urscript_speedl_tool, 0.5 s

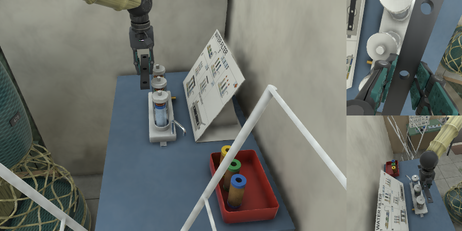R -118 491 894, -1 100 1, -100 -1 -9, 32. Camera 721, -2 63 78, 100 3 0

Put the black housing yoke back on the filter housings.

speedl(in_tool([0.032, -0.084, 0.015, 0.00, 0.00, 0.00]), a=5)
rq_move(209)
